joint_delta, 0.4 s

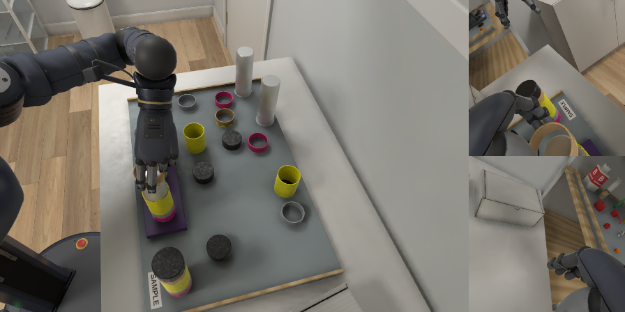R joints 90 57 -68 130 69 -95 68, 465 -197 253, 0 0 -100, 100 0 0, 96, tips 15 -12 123, 21 106 124, 4 106 125, -13 107 122, -28 104 102. L joints 55 63 -32 125 109 -85 -8, 373 193 233, -16 -6 -99, -34 94 0, 53, tips 15 -13 124, 24 -81 126, 6 -82 125, -10 -42 56, -22 -42 51. Torso joints 624. Base. Camera 604 -95 772, -11 56 -83, 98 22 2

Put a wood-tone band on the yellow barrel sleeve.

R500499500500500500501500 L482506501499500511488485t501487498i499508499m500505499r500501501l501500500 B500500500
